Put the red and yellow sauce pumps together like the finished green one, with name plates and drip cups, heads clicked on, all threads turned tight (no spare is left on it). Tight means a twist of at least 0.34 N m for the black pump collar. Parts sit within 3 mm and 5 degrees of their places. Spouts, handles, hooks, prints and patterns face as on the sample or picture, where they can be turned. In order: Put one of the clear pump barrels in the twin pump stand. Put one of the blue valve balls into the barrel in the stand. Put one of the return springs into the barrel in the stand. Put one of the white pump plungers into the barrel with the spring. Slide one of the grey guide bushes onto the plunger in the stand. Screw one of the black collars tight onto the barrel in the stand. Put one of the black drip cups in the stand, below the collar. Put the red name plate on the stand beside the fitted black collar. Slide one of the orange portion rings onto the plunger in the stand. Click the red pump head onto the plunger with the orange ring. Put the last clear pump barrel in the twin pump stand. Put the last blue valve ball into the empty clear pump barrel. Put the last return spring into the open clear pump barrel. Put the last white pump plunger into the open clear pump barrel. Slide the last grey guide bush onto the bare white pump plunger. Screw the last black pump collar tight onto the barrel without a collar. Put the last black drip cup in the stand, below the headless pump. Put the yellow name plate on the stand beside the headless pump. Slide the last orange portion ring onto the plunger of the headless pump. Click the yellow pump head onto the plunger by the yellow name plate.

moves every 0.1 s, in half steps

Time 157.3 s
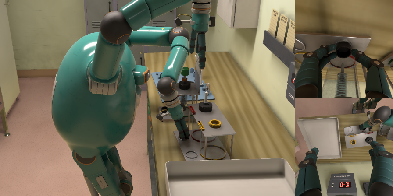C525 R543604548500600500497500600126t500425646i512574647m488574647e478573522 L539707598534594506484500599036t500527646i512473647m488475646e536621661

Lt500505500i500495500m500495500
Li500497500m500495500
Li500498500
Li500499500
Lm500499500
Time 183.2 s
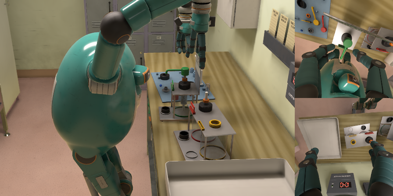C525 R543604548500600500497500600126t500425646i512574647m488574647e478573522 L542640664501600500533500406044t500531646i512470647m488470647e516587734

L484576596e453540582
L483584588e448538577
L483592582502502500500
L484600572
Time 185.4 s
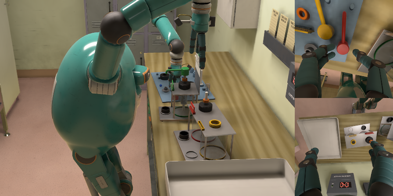C525 R543604548500600500497500600126t500425646i512574647m488574647e478573522 L536702697500600500530500405044t500531646i512470647m488470647e505616758

L500536500t500494500m500506500
L500524500i500505500
L500512500t500494500i500505500m500506500
Lt500494500i500505500m500506500
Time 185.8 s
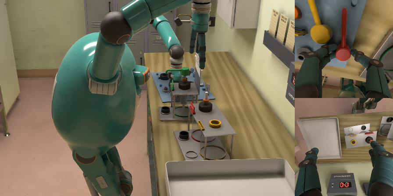C525 R543604548500600500497500600126t500425646i512574647m488574647e478573522 L536709697500600500530500405033t500526646i512475647m488475647e506619758

Lt500494500i500505500m500506500
Lt500498499i500501499m500502499
Lt500487495i500509497m500510496
Lt500476489i500518493m500519492
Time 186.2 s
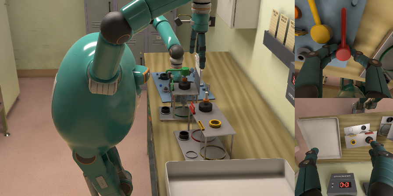C525 R543604548500600500497500600126t500425646i512574647m488574647e478573522 L536709697500600500530500405028t500523646i512478647m488478647e506619758

Lt500468483i500525490m500526489
L500500500t500469484m500525490
L500498500t500470485i500523491
L500482500
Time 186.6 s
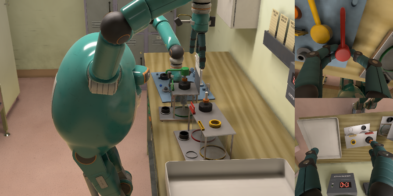C525 R543604548500600500497500600126t500425646i512574647m488574647e478573522 L536709697500600500530500405025t500521645i512479646m488479646e506619758

L500458500500498500500e490472501
L498434496500484500500
L497414492500468500500
L497406482500454500500
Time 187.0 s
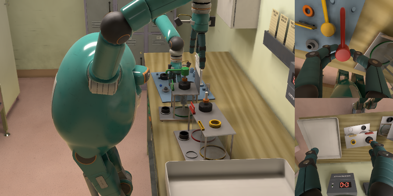C525 R543604548500600500497500600126t500425646i512574647m488574647e478573522 L536696696501600500541499409025t500521645i512479646m488479646e503612759

L494404472500444502500
L491406463500440502500
L492408456500440502500e514454473
L492412451500440502500e517450468
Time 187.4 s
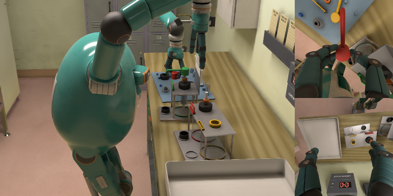C525 R543604548500600500497500600126t500425646i512574647m488574647e478573522 L534675688500600500576500435025t500521645i512479646m488479646e504603755

L492414447500438500500e521452462
L491418443500438500500e523454460
L491422439498438502500e522452454
L492426430498440502500
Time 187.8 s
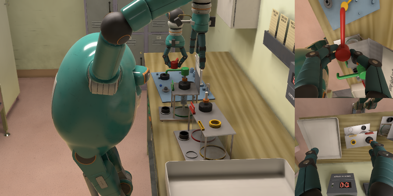C525 R543604548500600500497500600126t500425646i512574647m488574647e478573522 L533657676500600500597500475025t500521645i512479646m488479646e508593746

L494432424500440502500
L495444418500438502500
L499448412498438500500
L504458407498440500500
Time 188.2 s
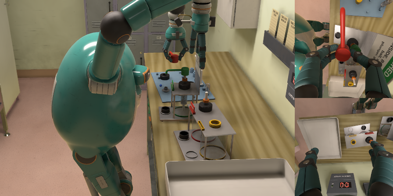C525 R543604548500600500497500600126t500425646i512574647m488574647e478573522 L532644658500600500598500521025t500521645i512479646m488479646e514582731

L508464405500438500500e518454408
L516472404500438500500e514458405
L522476404498440500500e512468405
L530484407498440500500
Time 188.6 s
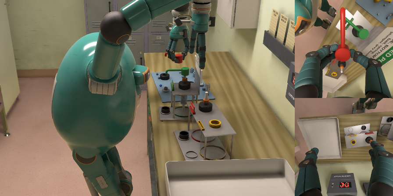C525 R543604548500600500497500600126t500425646i512574647m488574647e478573522 L535637637500600500578500562025t500521645i512479646m488479646e518574710

L539492409498438500500
L547506412500438500500
L553518415500440500500
L558532423498440500500
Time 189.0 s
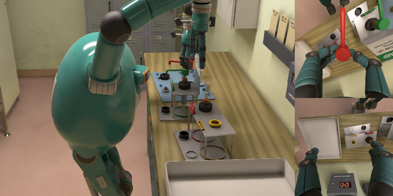C525 R543604548500600500497500600126t500425646i512574647m488574647e478572522 L545638618500600501542499591025t500521645i512479646m488479646e521573688

L558542431498440498500
L555550439498444498500
L548550450500448500500
L535542465500460500500
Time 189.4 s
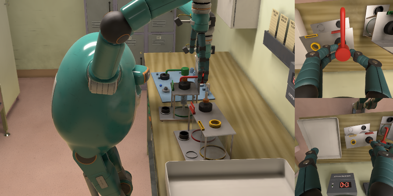C525 R543604548500600500497500600126t500425646i512574647m488574647e477572522 L556646606500600500506500600025t500521645i512479646m488479646e524581671

L522528480498476498500
L511516491498488498500
L504508498500494500500
hold
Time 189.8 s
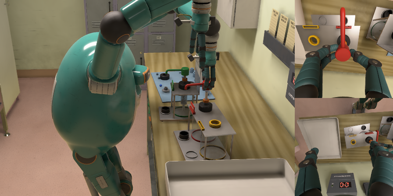C525 R543604548500600500497500600126t500425646i512574647m488574647e477572522 L560652602500600500488500599025t500521645i512479646m488479646e525584667

hold
L500500500
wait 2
L502510500502502502500
L504520502504502504500
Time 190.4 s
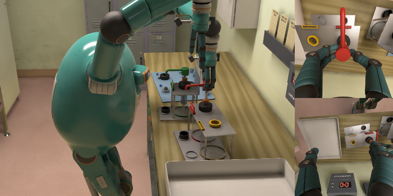C525 R543604548500600500497500600126t500425646i512574647m488574647e477572522 L560653602499600501489499599025t500521645i512479646m488479646e525585666

L502520502
L500516500
L500514500
L500512500
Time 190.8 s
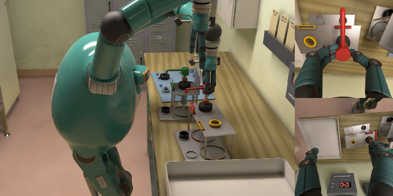C525 R543604548500600500497500600126t500425646i512574647m488574647e478572522 L561657602498600502489498599025t500521645i512479646m488479646e526587665

L500508500
hold
hold
L500510500
L500516500
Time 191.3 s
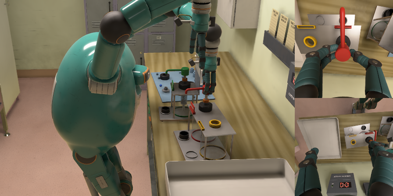C525 R543604548500600500497500600126t500425646i512574647m488574647e478572522 L560657602498600502489498599025t500521644i512479646m488479646e526587665

L500520500
L500520500
L500524500502500502500
L500526500
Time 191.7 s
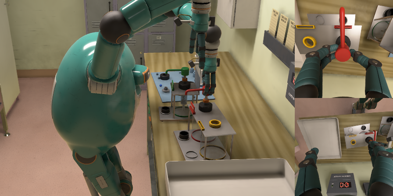C525 R543604548500600500497500600126t500425646i512574647m488574647e477572522 L561658602499600502489498599024t500521644i512479646m488479646e526588665

L500526500
hold
hold
L500528500
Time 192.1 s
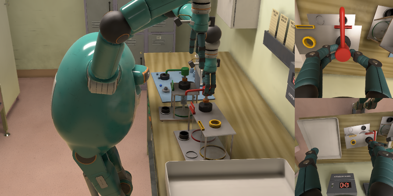C525 R543605548500600500497500600126t500425646i512574647m488574647e478572523 L561659602498600502489498599024t500521644i512479646m488479646e527588665

L500532500
hold
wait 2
L500518500
L500514500t500477490i500518494m500518494
